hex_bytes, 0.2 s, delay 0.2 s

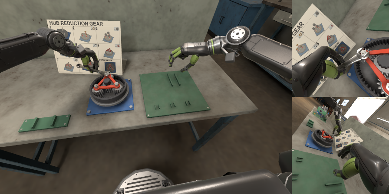R 143 320 447, -39 91 11, -88 -41 24, 45, tips 15 17 125, 24 77 125, 7 77 125, -10 40 66, -21 39 59. L -276 379 510, 0 100 1, -37 1 -93, 13, tips 16 -31 125, 24 -59 125, 6 -60 125, -10 -43 56, -22 -42 51. Base. Head -9 50. Camera 484, 0 77 64, 100 0 0

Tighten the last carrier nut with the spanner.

80080080080080080086C8008008008008008008008008008008008008008008008027FF7FC800800800FFF800800800800800800800800800800800800800800800800800800800800
